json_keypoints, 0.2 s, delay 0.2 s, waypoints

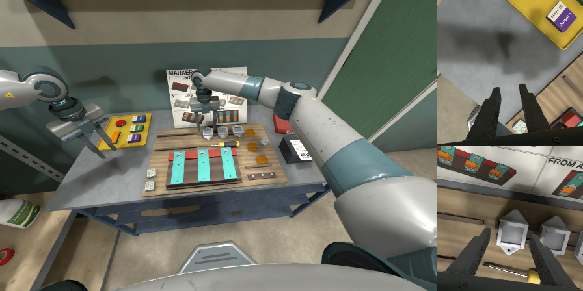R 703 -9 63, 0 0 -100, 1 -100 0, 69. L 518 368 148, 0 0 -100, 78 -62 0, 33. Base. Camera 134 -7 574, 65 -7 -76, -11 -99 0
{"right": {"points": [702.7, -9.1, 182.5, 702.0, 35.0, 62.4, 703.2, -53.6, 62.6]}, "left": {"points": [517.7, 368.3, 267.9, 538.3, 351.9, 147.9, 496.7, 384.7, 148.0]}, "base": [0.0, 0.0, 0.000]}

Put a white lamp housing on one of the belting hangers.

{"right": {"points": [701.6, -13.1, 172.6, 701.3, 30.9, 52.5, 702.4, -57.7, 52.7]}, "left": {"points": [517.2, 368.1, 267.8, 537.7, 351.2, 147.9, 496.5, 384.4, 147.8]}, "base": [0.0, 0.2, 0.001]}
